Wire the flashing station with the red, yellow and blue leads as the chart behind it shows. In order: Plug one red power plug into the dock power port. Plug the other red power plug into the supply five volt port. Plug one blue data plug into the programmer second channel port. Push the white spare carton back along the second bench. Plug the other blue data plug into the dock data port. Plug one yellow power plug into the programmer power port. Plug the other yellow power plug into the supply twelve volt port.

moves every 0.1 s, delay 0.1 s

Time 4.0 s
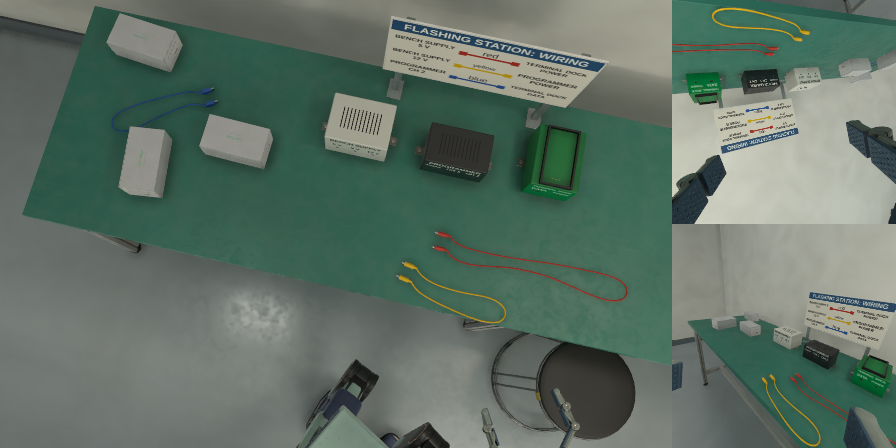C579 R595818223475527593404503473138e561728166

hold
B501501504
B505505515
B510511530
B515516544
B518520555
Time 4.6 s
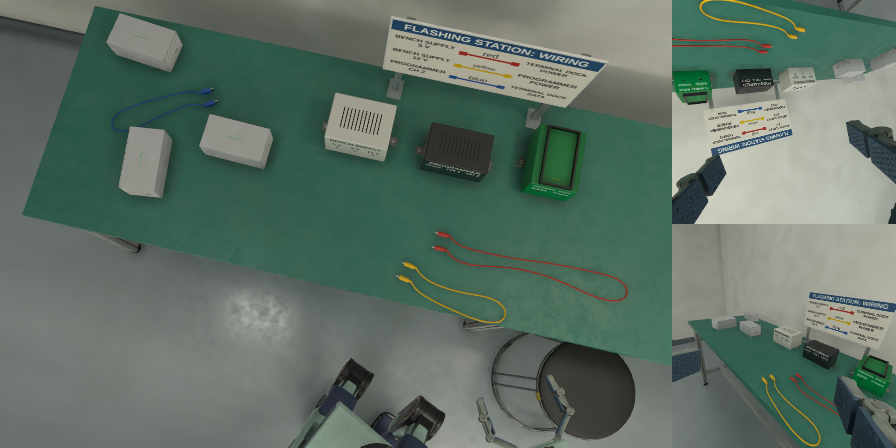C579 R591818232469527591406503467138e560728171

B520524564
B522526570
B523527573
B522526571
B520525567
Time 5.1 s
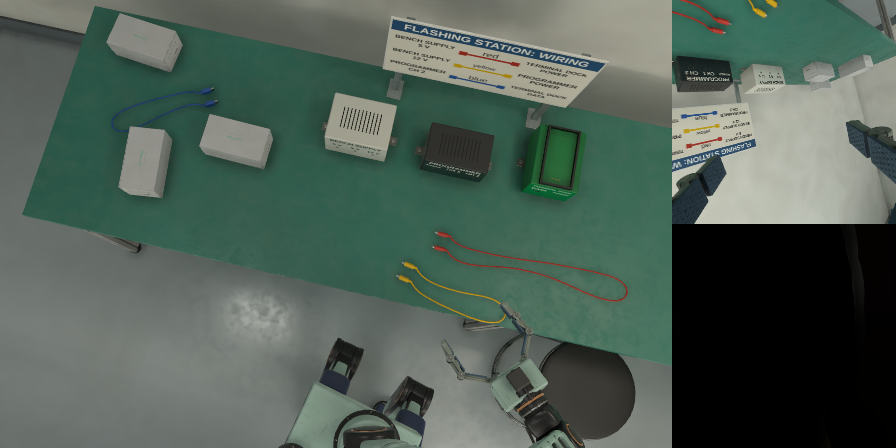C579 R567818268445527579419503442138e553728203

B518522560
B516518550
B512513537
B507508523
hold
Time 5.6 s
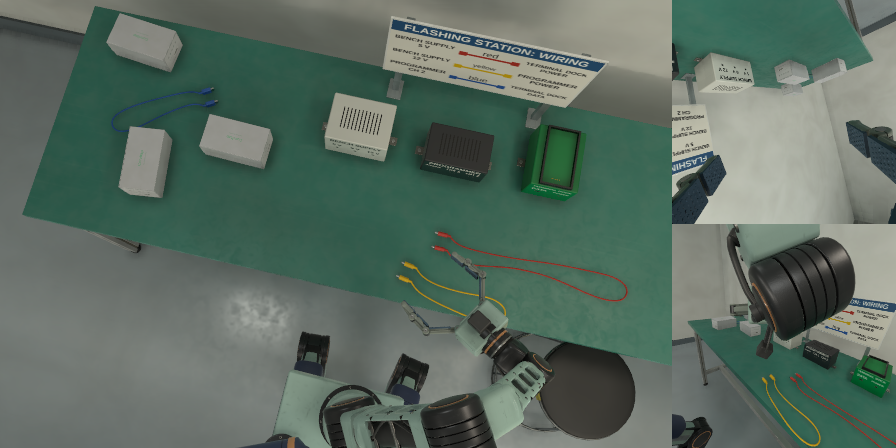C579 R548818286433527569429503430138e546728218

hold
R501501500501499499500 B500500500
R502504502504496494500
R503507504507493489500
R505509503509491487500
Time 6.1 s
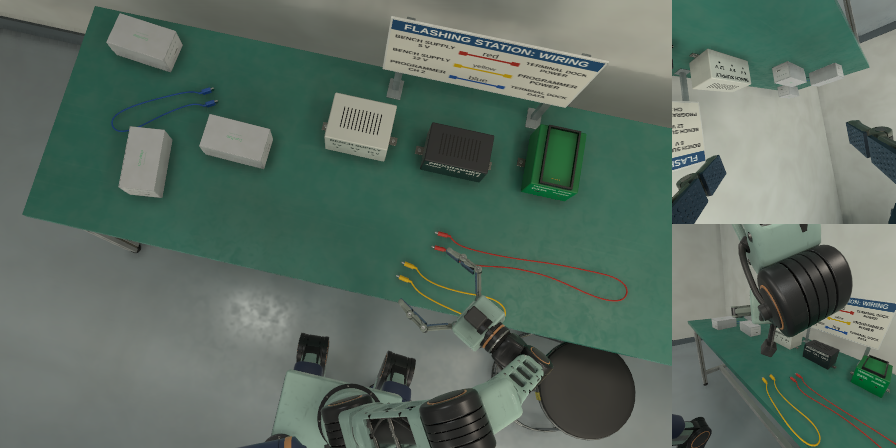C579 R548820287431529566434513426138e546728221

R505509503509490487500
R506509504509490486500
R505509504510490486500
R505510504510490487500
R506510505510490488500
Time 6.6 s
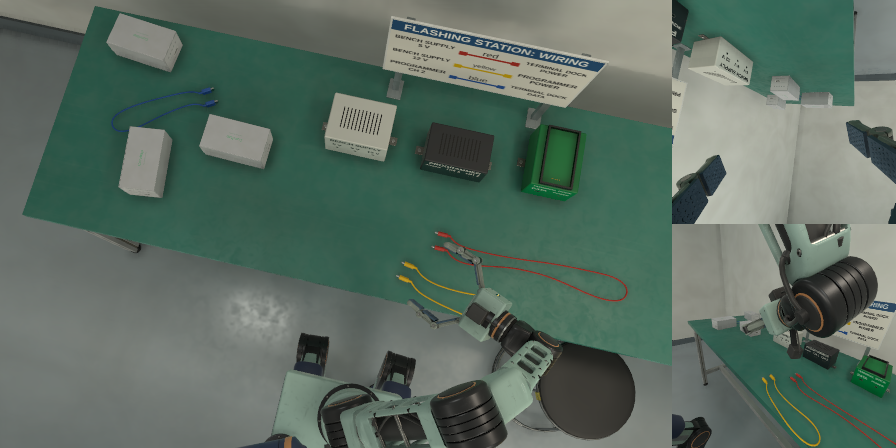C579 R550824289427534559454539420138e550731223

R506509505510490488500
R505509504510490488500
R505510505510490488500
R505510505510490488500
R506510505510489488500
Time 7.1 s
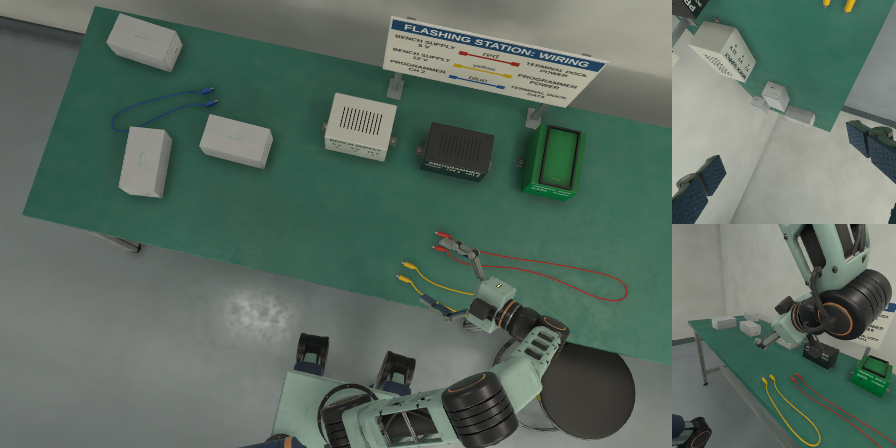C579 R553829292425540552481562424138e555734226

R506509505510489489500
R506510506511489489500
R505510506511489489500
R505510506511489490500
R506510506511489490500
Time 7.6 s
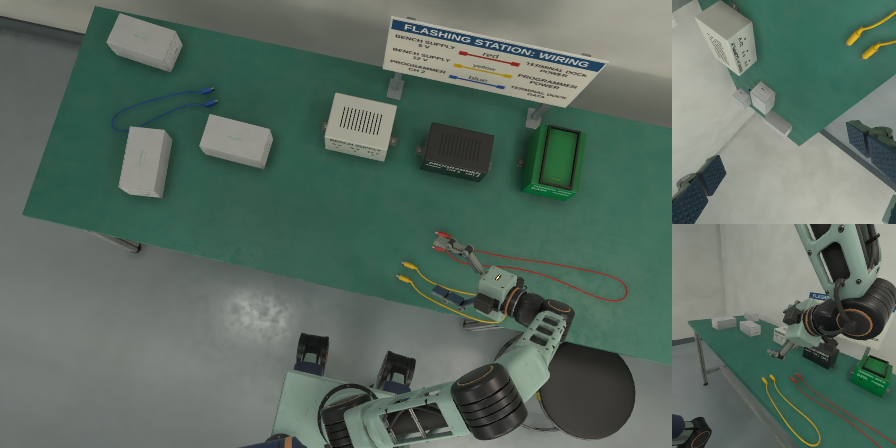C579 R556835295423546545510578438138e560738229

R506510506510489490500
R506510506511489489460
R506510506511489490460
R506509506511489490460
R505510507511488490500
